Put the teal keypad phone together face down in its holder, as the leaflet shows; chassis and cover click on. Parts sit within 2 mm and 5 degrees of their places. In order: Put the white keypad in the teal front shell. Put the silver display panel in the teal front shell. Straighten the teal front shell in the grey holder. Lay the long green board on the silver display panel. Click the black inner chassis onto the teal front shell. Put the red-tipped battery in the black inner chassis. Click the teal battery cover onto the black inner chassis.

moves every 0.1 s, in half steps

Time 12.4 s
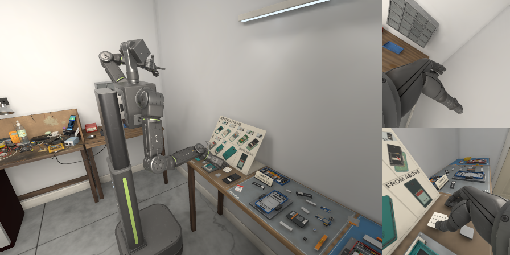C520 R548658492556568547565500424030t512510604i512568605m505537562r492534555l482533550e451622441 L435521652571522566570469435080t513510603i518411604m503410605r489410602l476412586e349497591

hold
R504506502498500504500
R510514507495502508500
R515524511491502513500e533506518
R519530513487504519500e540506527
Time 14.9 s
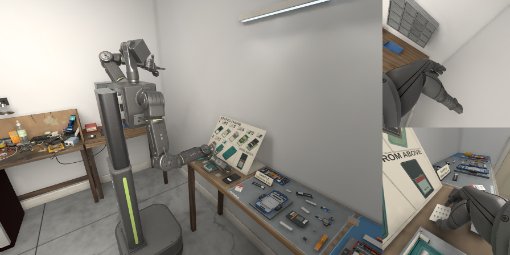C520 R552669496547579539563501422023t513515604i512564605m505537562r492534555l482533550e460623449 L435521652571522566570469435080t513510603i518411604m503410605r489410602l476412586e349497591

Rt500504500
Rt500504500i500496500
R498500498t500504500i500496500
Rt500505499i501495499m500500497r500500498l501500498
R498490500t500505499
R496474500r500500497
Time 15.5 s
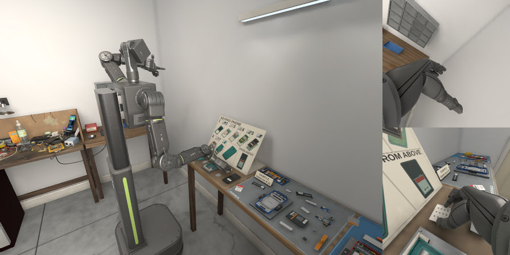C520 R552669496547579539563501422018t513518604i513561605m505537560r492534554l482533549e459623449 L435521652571522566570469435080t513510603i518411604m503410605r489410602l476412586e349497591

R480454505502504498500m500500497l500500498
R449438514502510496500r500500498l500500498e462504501
R414440526502516496500r500501498e437508511
R385458536502520498500t500506499i500494499m500500498l500501498e418508524
R377486537500518500500t500507499i500492499r500501498e413506532
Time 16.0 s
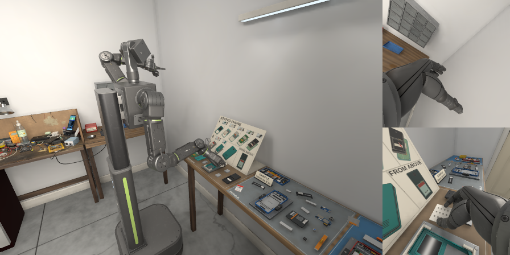C520 R542659499551578537558501418018t513518604i513561605m505537557r492534551l482533546e452624450 L435521652571522566570469435080t513510603i518411604m503410605r489410602l476412586e349497591

R387512534500514502500t501509499i501491499m500500498r500500498l500501498e422502528
R414530526498508502500t501510498i501490498m500500498r500500498e442500522
R447538516t501511498i502489498m500500498r500501498l500501498e467498514
R473534508500502502500t500507499i500493499m500501498
Rt500504499i500496499m500501500
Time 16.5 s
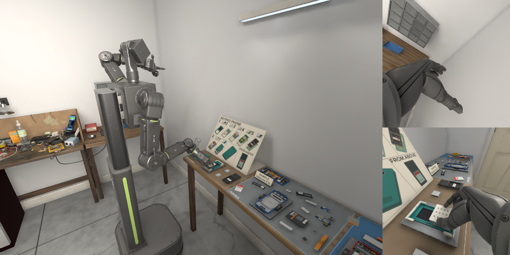C520 R526664504552579533553500415018t513518605i513560605m505537554r492535548l482535543e441624454 L435521652571522566570469435080t513510603i518411604m503410605r489410602l476412586e349497591

Rm500500501r500500501l500499501
R498504498m500500502l501499502
Rm500499502r500500502
hold
hold
R500502498498500500500
